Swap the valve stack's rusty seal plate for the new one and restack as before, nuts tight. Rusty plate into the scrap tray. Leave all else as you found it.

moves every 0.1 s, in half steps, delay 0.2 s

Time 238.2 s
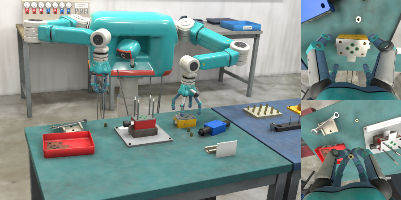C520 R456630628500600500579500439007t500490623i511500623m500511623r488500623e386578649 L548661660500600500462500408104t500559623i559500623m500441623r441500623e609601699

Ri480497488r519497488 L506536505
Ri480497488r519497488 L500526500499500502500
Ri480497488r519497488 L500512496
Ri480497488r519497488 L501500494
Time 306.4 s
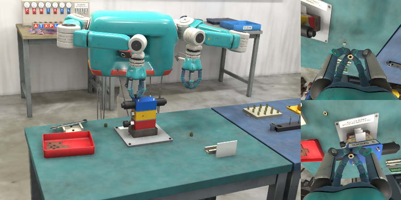C520 R492634629500600500592500461013t500487623i514500623m500513623r486500623e421580644 L549627647500600500505500600008t500509622i512500623m500488622r490500623e604585692

Rt500503498i495500497m500494496r505500497 Li481496488r519496488
R499498502500508500500t500507495i487500493m500486492r513500493 Li481496488r519496488
R499498502498550499500t500512492i481500488m500480487r520500488 Li481496488r519496488
R499496502498596499500t500513492i480500488m500479487r520500488 Li481496488r519496488
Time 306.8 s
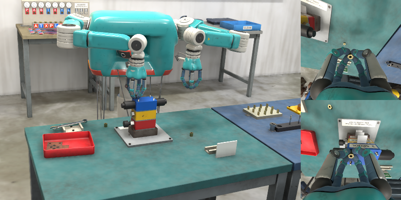C520 R492634629500600500594500466009t500489624i513500623m500512624r488500623e421580644 L549627647500600500505500600008t500509622i512500623m500488622r490500623e604585692

R499496502500618500500 Li481496488r519496488
R500496500500622500500 Li481496488r519496488
R500496500498622499500 Li481496488r519496488
R499496502498622499500t500512493 Li481496488r519496488
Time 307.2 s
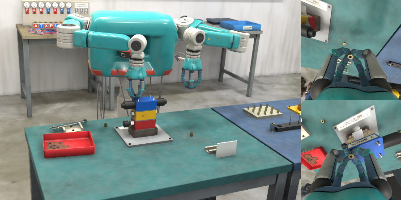C520 R492634629500600500551500414007t500490622i512500623m500511623r489500623e421580644 L549627647500600500505500600008t500509622i512500623m500488622r490500623e604585692

R499496502500622500500 Li481496488r519496488
R500496500500622500500 Li481496488r519496488
R497496501497622501500 Li481496488r519496488
R497496501497622501500 Li481496488r519496488
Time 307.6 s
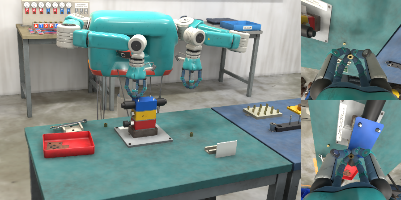C520 R492634629500600501465501406007t500490622i512500623m500511623r489500623e421580644 L549627647500600500505500600008t500509622i512500623m500488622r490500623e604585692

R497496501500624500500 Li481496488r519496488
R497496501500624500500 Li481496488r519496488
R497496501498622499500 Li481496488r519496488
R497496501497622501500 Li481496488r519496488
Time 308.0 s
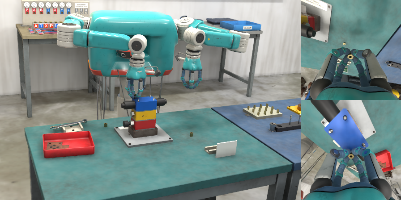C520 R492634629500600500405500469007t500490623i511500623m500511623r489500623e421579644 L549627647500600500505500600008t500509622i512500623m500488622r490500623e604585692

R497496501500622500500 Li481496488r519496488
R497496501500622500500 Li481496488r519496488
R497496501500622500500 Li481496488r519496488
R497496501499622502500 Li481496489r519496488
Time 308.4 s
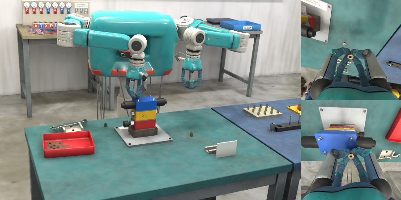C520 R492634629500600500416500555007t500490623i511500623m500511623r489500623e421579644 L549627647500600500505500600008t500509622i512500623m500488622r490500623e604585692

R498496504499622502500 Li481496489r519496488
R498496504497622501500 Li481496489r519496488
R498496504498622499500 Li481496488r519496488
R499496502498622499500 Li480496488r519496488
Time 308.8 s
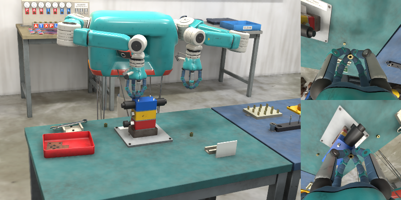C520 R492634629500600500491500600007t500490623i511500623m500511623r489500623e421578644 L549627647500600500505500600008t500509622i512500623m500488622r490500623e604585692

R499496502500624500500 Li480496488r519496488
R499496502500622500500 Li481496488r519496488
R499496502500622500500e502490501 Li481496488r519496488
R499496502500614500500t500509495i486500492m500485491r514500492 Li481496488r519496488
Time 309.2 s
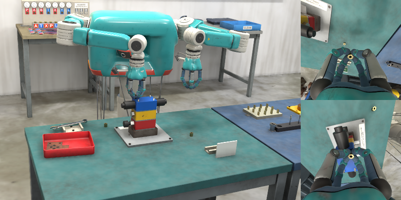C520 R492635629500600500572500569007t500490622i511500623m500511623r489500623e421577644 L549627647500600500505500600008t500509622i512500623m500488622r490500623e604585692

R499494502500572500500t500503499i495500498m500494498r505500498 Li481496488r519496488
R499494502500520500500t500499500i501500500m500501500r499500500 Li481496488r519496488
R499494502500456500500t500498500i502500500m500502500r498500500 Li481496489m501519488r519496488
R499496502500406500500t500497499i503500499m500503499r497500499 Li481496489m501519488r519496488
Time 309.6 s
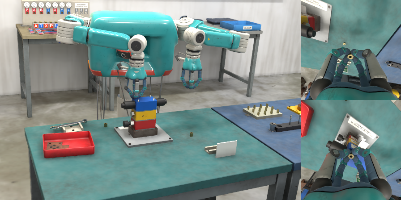C520 R492634629500600501599500511009t500489623i512500623m500512624r489500623e421575645 L549627647500600500505500600008t500509622i512500623m500488622r490500623e604586692

R501498503500382500500t500496499i504500499m500503499r496500499 Li481496489m501519488r519496488
R501498503500378500500t500495500i504500500m500505499r495500500 Li480496488m501520488r519496488
R499498502500378500500m500504500 Li480496488m501520488r519496488
R498498504500378500500m500502500r498500501 Li480496488m501519488r519496488
